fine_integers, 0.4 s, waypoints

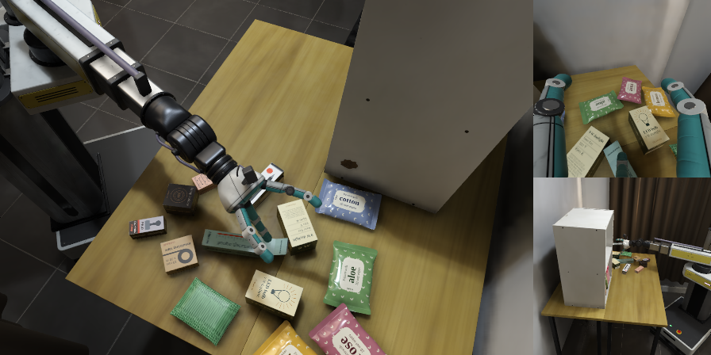R 404 -720 935, 43 -84 -33, -85 -25 -47, 142, tips 0 -84 146, 61 35 150, -86 50 137. Camera 282 -965 1593, 18 48 -86, 94 -35 0
40397,-71981,93534,16053,-16882,15771,14210,0,-8357,14555,6059,3492,15004,-8649,4985,13703

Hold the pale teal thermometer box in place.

40403,-71981,93521,16039,-16872,15794,12401,0,-8033,14621,4644,2671,15043,-6336,3701,14875
